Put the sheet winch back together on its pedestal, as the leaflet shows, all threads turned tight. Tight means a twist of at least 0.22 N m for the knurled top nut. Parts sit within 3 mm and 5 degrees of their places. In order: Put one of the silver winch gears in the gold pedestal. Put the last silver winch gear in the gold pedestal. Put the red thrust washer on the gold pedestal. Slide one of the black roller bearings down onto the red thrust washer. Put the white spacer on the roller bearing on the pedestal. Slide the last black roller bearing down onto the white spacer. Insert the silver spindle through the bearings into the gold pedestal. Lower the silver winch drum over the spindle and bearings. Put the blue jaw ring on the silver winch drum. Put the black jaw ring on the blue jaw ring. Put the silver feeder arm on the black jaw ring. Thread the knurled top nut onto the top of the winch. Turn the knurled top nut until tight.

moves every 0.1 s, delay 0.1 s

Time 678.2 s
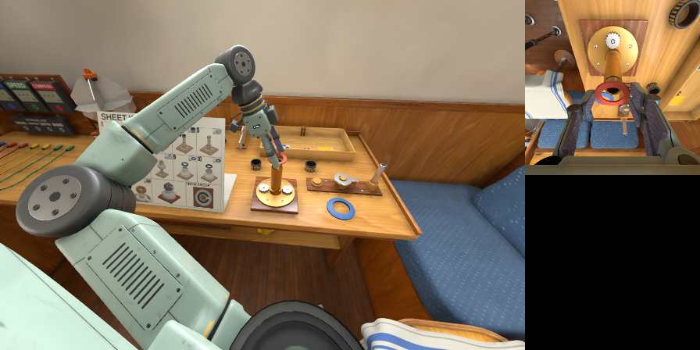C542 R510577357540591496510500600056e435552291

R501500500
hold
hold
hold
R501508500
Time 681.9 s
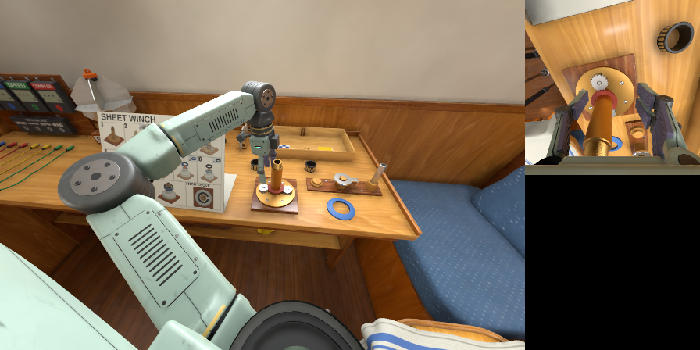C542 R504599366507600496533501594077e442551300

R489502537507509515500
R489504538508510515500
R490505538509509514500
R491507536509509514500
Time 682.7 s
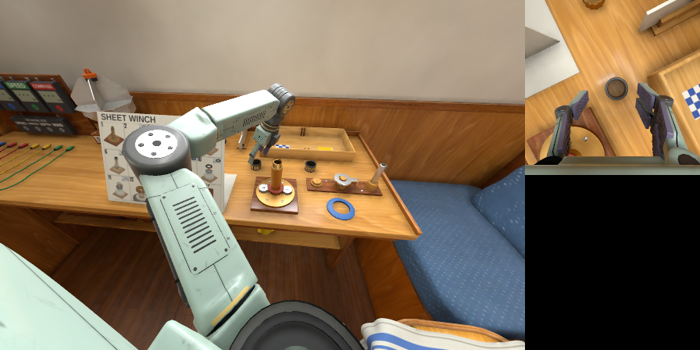C542 R495603394469593520556501583077e457547312

R499504503503502502500
hold
hold
hold
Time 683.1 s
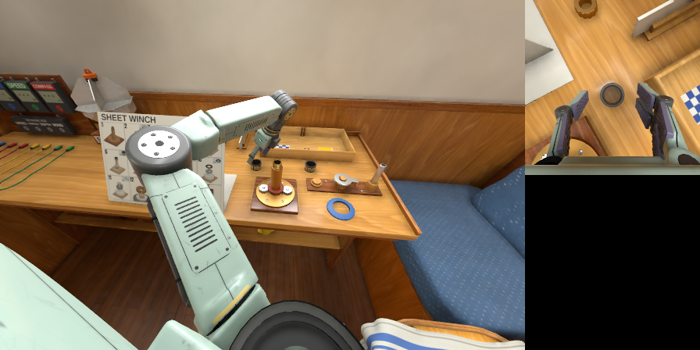C542 R495605396466591525559500581077e457548312

hold
R500510501500500500489
R499518501
R499521501
R500516500
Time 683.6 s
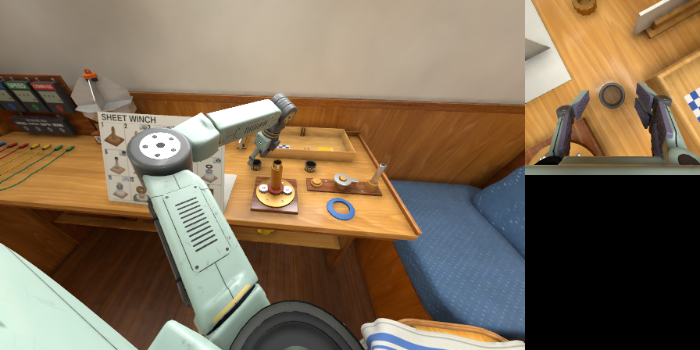C542 R495609396466591525559500581072e456549313

R500509499
hold
hold
hold
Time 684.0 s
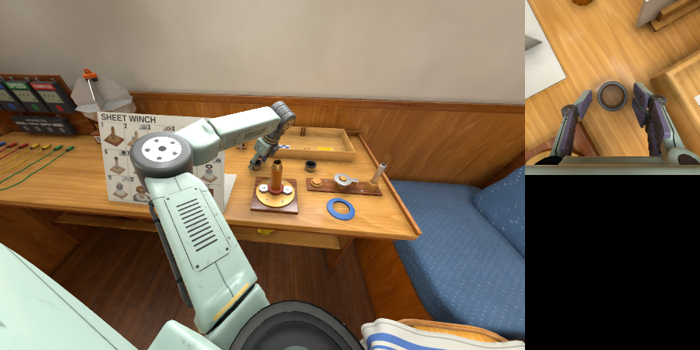C542 R494613396466591525559500581066e456551313

R500500500500500500473
hold
hold
hold
hold
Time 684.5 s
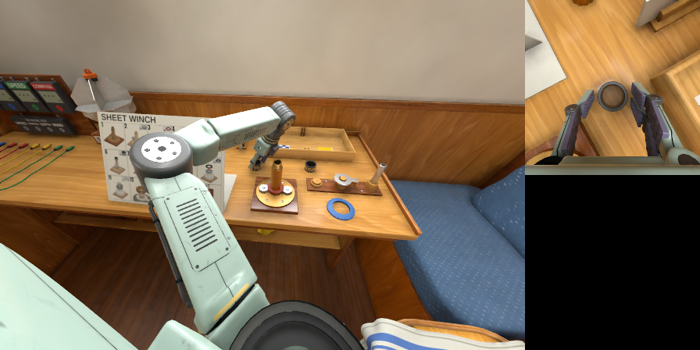C542 R494613396466591525559500581056e456551313

hold
hold
hold
R500498500
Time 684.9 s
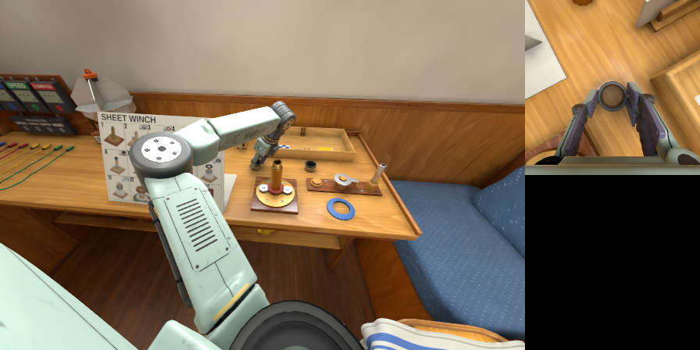C542 R494613396466591525559500581046e456551313

R500489500
R501478499
R503468494500505500500e497490493
R506465487500511500500e490496490
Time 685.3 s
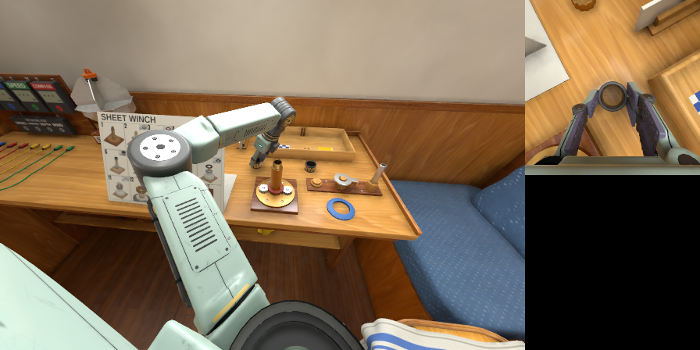C543 R495609396466591525559500581045e456549313

R509462479500515500500e485493484
R512461472500517501500e486486480
R514461468500517501500e487483478
R515462466500517500500
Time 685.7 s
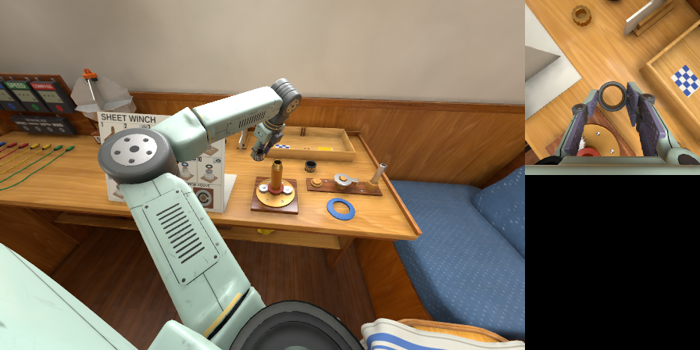C542 R499591386472590533576500566045e449544304

R515464465499517500500
R516466465499518500500e488498485
R516468464499518500500e488508491
R515473464499517500500e490507492
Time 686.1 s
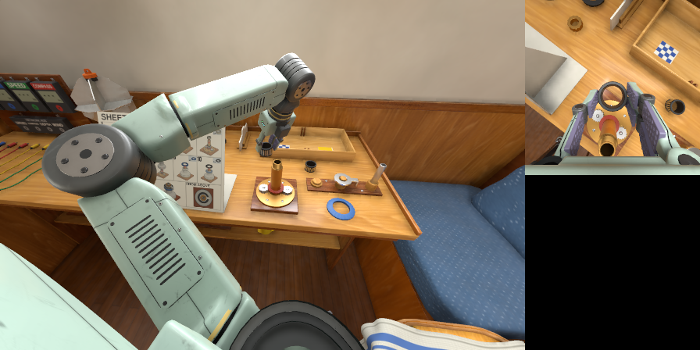C542 R505578373480590538588500547045e445541298

R515482466499517500500
R514491469500516500500
R510500479499512500500
R506504488499508500500
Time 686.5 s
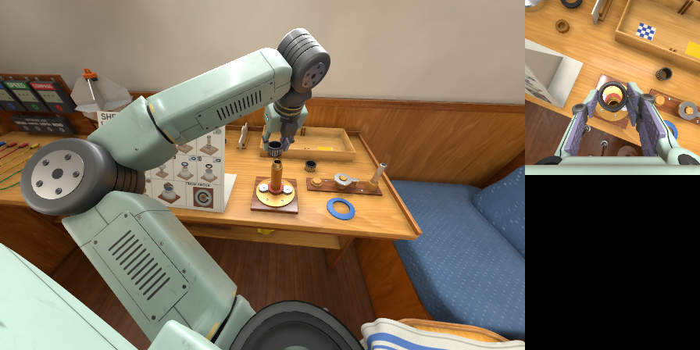C542 R511569359490590542597500524045e441543294

R504505495499505500500
R502504498
R501504499
R500503500
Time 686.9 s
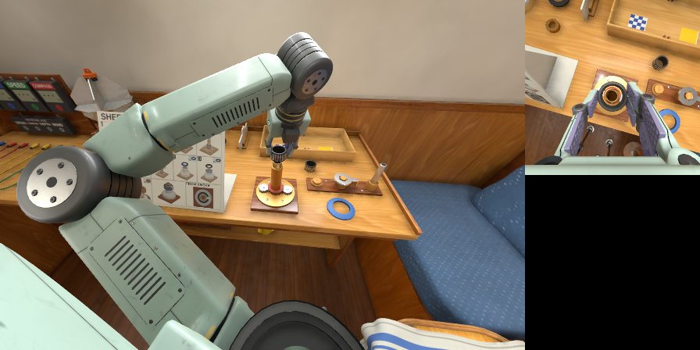C542 R513571356493591542599500516045e440545293

R500502500
hold
hold
hold
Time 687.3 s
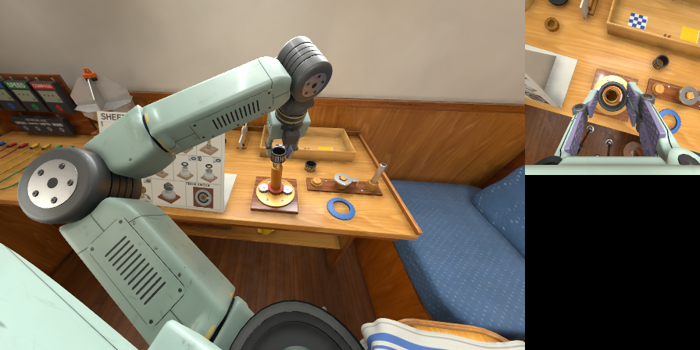C542 R513572356493591542599500516045e440545293

R499505500500500499500
R498511500
R499515500
R500516500
R500514500
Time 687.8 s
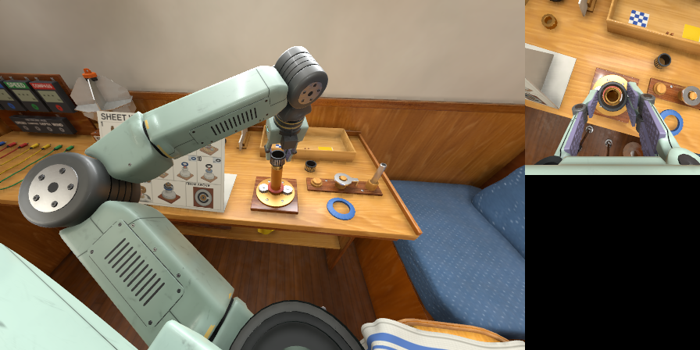C542 R512576356494591542599499516045e438547293

R499511500
R500505499
hold
R500502500
